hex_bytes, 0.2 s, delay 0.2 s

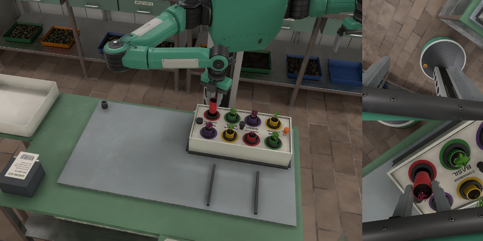R 139 938 997, 0 100 0, 84 0 -54, 32. L 665 772 1131, 0 100 0, -99 0 -17, 110. Base. Camera 1110, 1 73 69, 100 -1 0

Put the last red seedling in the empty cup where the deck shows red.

7F47EC806800800800BC1800800800800800800000800800800
